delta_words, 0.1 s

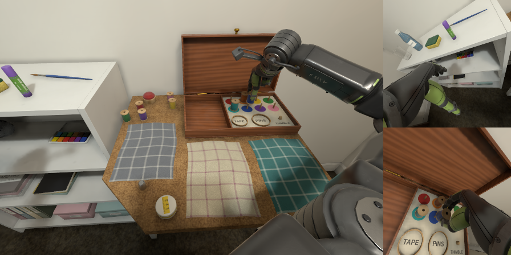R 225 331 537, -1 100 1, 20 -1 98, 23, tips 16 27 124, 24 65 125, 6 65 125, -10 43 56, -22 42 51. L -463 241 195, 0 100 0, 52 0 -85, 96, tips 15 12 123, 21 -106 124, 4 -106 125, -13 -107 122, -28 -104 102. Base. Head -31 43. Camera 426, 0 68 73, 100 0 0

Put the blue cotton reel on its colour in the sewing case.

R left 1 down 2 away 1 close 14t501517495i499493498m500489496r500500500l501500500 L right 0 B500500500
